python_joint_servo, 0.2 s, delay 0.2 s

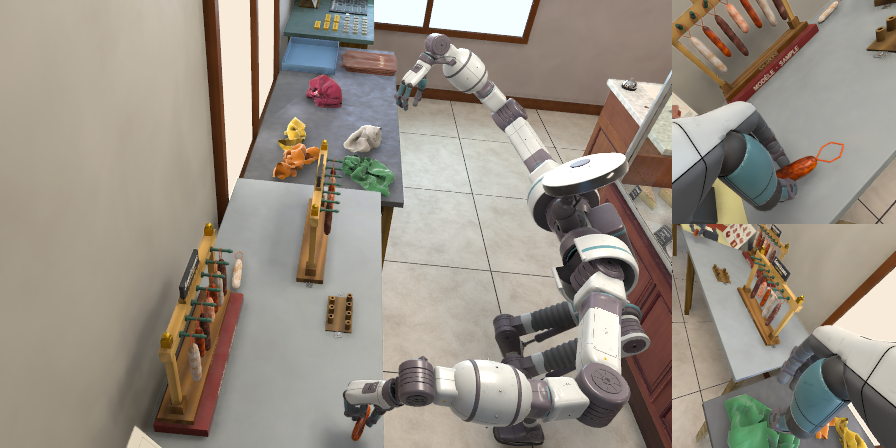R joints -23 103 96 78 111 -95 -30, 655 -604 345, 1 0 -100, 77 64 0, 37, tips 22 29 153, 30 87 155, 6 86 154. L joints 139 75 -98 74 101 -61 -19, 794 670 69, -2 5 -100, -96 26 3, 8, tips 21 -36 153, 24 -75 155, 8 -54 81. Torso joints 279. Base. Camera 913 1463 1332, 0 -78 -62, -100 -6 8
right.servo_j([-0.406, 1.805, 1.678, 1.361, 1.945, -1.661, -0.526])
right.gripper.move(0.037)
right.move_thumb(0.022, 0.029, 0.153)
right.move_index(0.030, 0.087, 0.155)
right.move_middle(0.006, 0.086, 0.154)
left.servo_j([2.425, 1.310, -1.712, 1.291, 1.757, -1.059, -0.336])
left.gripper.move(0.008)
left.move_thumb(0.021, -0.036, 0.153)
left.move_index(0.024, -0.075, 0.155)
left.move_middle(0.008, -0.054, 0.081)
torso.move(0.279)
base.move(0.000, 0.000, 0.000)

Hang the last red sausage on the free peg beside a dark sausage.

right.servo_j([-0.407, 1.804, 1.677, 1.362, 1.945, -1.660, -0.526])
left.servo_j([2.476, 1.193, -1.733, 1.343, 1.643, -1.201, -0.385])
left.gripper.move(0.000)
left.move_thumb(0.022, -0.046, 0.151)
left.move_index(0.025, -0.065, 0.152)
left.move_middle(0.008, -0.055, 0.079)
